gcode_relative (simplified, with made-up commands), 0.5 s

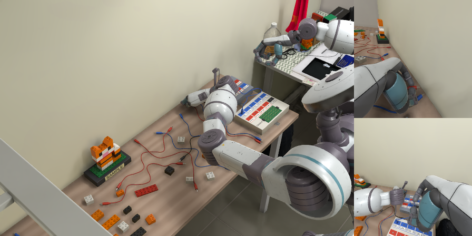R 636 -398 273, -1 57 -82, 100 1 0, 6, tips 24 39 133, 27 78 136, 9 54 93. L 914 -192 15, 62 -18 -77, -27 -96 1, 0, tips 24 -43 133, 27 -68 136, 9 -56 79. Camera -244 1157 1560, 50 -54 -68, -74 -67 -1

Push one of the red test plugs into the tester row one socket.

T1 G91 G1 X-0.1 Y-0.1 Z0.0 A0.0 B0.0 C0.0 S6.6
T2 G91 G1 X-0.7 Y0.0 Z20.1
